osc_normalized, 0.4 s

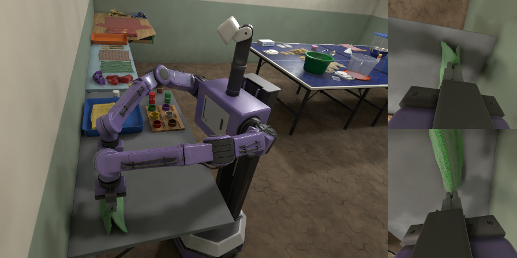R 607 -7 903, 2 0 -100, 97 -25 2, 5. L 657 185 903, 2 0 -100, 97 -25 2, 4. Base. Camera 750 751 1632, -47 -68 -57, -86 50 11

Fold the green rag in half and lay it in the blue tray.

[0.026, -0.176, 0.315, -0.023, -0.122, 0.122, 0.93, -0.061, -0.158, 0.314, -0.020, -0.130, 0.110, 0.98, 0.000, 0.000, 0.000]
